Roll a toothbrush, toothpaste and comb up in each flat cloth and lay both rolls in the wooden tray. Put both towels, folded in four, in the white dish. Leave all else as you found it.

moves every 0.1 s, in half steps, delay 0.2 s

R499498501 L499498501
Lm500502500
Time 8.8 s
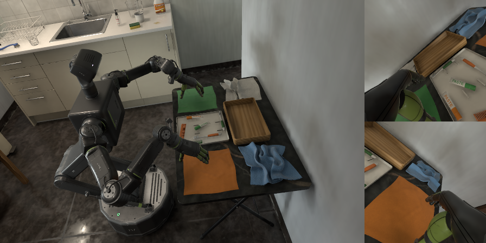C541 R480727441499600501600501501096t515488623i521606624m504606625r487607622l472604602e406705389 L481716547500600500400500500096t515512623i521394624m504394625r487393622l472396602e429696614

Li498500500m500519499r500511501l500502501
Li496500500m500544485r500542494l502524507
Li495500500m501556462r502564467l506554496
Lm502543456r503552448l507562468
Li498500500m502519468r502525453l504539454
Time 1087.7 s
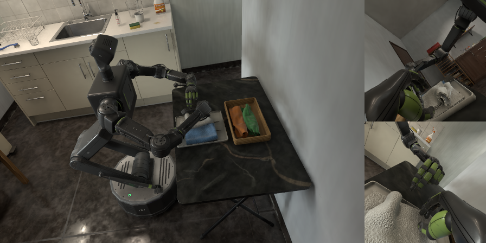C541 R493748541500597526500474597012t515533624i524560625m506560625r490540566l478539559e444710450 L477739553500562421500579562040t515481624i523426625m506425625r490459566l479461560e422732653

R497506500
Rt500499500
hold
hold
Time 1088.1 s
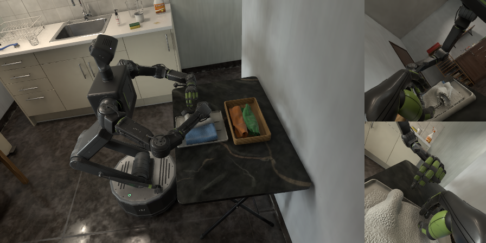C541 R493749541500597526500474597011t515534624i523560625m506560625r490540566l478539559e444710450 L477739553500562421500579562040t515481624i523426625m506425625r490459566l479461560e422732653

R503502500t500499501
R507502498
R507502498t499498501
R507502498
R508502497
R508502497t498496501
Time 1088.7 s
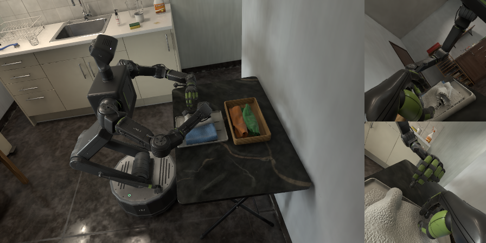C541 R494749541500597526500474597010t516535624i524560625m506560625r490540566l478539559e445710451 L476739553500562421500579562040t515481624i523426625m506425625r490459566l479461560e422732653

R508502497
R511502497t497496501
R510502495
R508502497t497495500
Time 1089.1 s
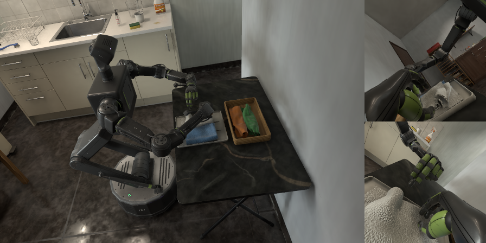C541 R496749540500597526500474597010t516535624i524560625m506560625r490540566l478539559e445711452 L476739553500562421500579562040t515481624i523426625m506425625r490459566l479461560e422732653

hold
hold
Rt497495501
Rt498497501
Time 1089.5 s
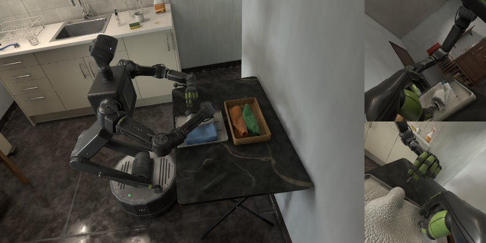C541 R498749540500597526500474597011t515534624i524560625m506560625r490540566l478539559e446711453 L477739553500562421500579562040t515481624i523426625m506425625r490459566l479461560e422732653

R499498499t500503499i500498499m500498499r500500499 L496498499
R499486499t501508498i499496499m500495498r500500497l501500497 L481498488
R499470499e504478496 L465500476
R497460500m500497499r500500497 L462500470
R499458499t499494502i501503501m500504502r500500502l500500502 L469500471
